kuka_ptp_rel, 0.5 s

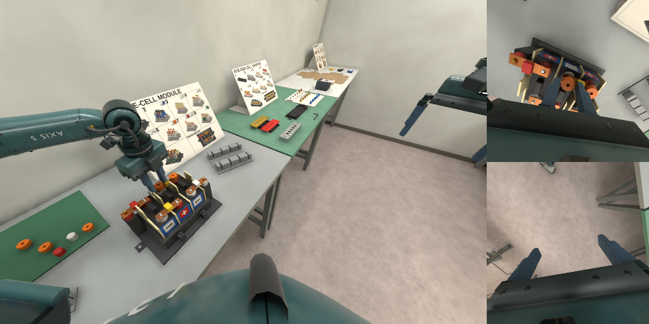R joints 121 63 -101 89 -76 107 -108, 451 -387 297, -1 -1 -100, 71 70 -1, 110. L joints 103 66 -104 115 -86 86 120, 405 293 134, 1 0 -100, 95 -33 1, 31. Torso joints 410. Base. Camera 113 8 496, 75 8 -66, 10 -99 0

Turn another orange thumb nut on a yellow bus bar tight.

L: PTP_REL {A1 -0.11, A2 -0.04, A3 0.16, A4 -0.11, A5 0.04, A6 0.05, A7 0.60}
L: GRIP(17.2)
